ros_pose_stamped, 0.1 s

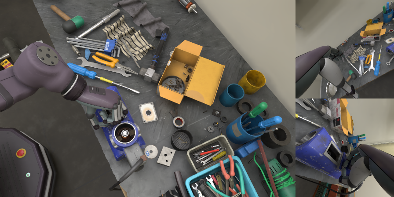R 651 -207 103, -11 -56 -82, 98 -21 1, 0, tips 17 32 120, 17 51 122, 7 35 74, -9 33 65, -22 33 58. L 611 175 333, 0 0 -100, -100 0 0, 114, tips 15 24 137, 21 -109 141, 4 -109 140, -13 -110 136, -28 -111 118. Camera 622 -392 690, 26 33 -91, 87 -49 7
right_pose: {position: {x: 0.6505, y: -0.2067, z: 0.1029}, orientation: {x: 0.743, y: 0.599, z: -0.230, w: 0.190}}
right_gripper: {position: 0.0000}
right_thumb: {thumb_x: 0.0167, thumb_y: 0.0320, thumb_z: 0.1202}
right_index: {index_x: 0.0173, index_y: 0.0511, index_z: 0.1217}
right_middle: {middle_x: 0.0069, middle_y: 0.0349, middle_z: 0.0738}
right_ring: {ring_x: -0.0092, ring_y: 0.0331, ring_z: 0.0651}
right_little: {little_x: -0.0225, little_y: 0.0331, little_z: 0.0581}
left_pose: {position: {x: 0.6107, y: 0.1745, z: 0.3327}, orientation: {x: 0.707, y: -0.707, z: -0.001, w: 0.001}}
left_gripper: {position: 0.1142}
left_thumb: {thumb_x: 0.0150, thumb_y: 0.0244, thumb_z: 0.1374}
left_index: {index_x: 0.0211, index_y: -0.1092, index_z: 0.1406}
left_middle: {middle_x: 0.0040, middle_y: -0.1093, middle_z: 0.1405}
left_ring: {ring_x: -0.0125, ring_y: -0.1100, ring_z: 0.1359}
left_little: {little_x: -0.0281, little_y: -0.1111, little_z: 0.1181}

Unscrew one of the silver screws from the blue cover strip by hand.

right_pose: {position: {x: 0.6509, y: -0.2069, z: 0.1000}, orientation: {x: 0.702, y: 0.647, z: -0.217, w: 0.205}}
right_gripper: {position: 0.0005}
right_thumb: {thumb_x: 0.0166, thumb_y: 0.0372, thumb_z: 0.1183}
right_index: {index_x: 0.0184, index_y: 0.0423, index_z: 0.1178}
right_middle: {middle_x: 0.0069, middle_y: 0.0349, middle_z: 0.0698}
right_ring: {ring_x: -0.0092, ring_y: 0.0341, ring_z: 0.0621}
right_little: {little_x: -0.0225, little_y: 0.0341, little_z: 0.0551}
left_pose: {position: {x: 0.6109, y: 0.1745, z: 0.3326}, orientation: {x: 0.707, y: -0.707, z: 0.000, w: 0.000}}
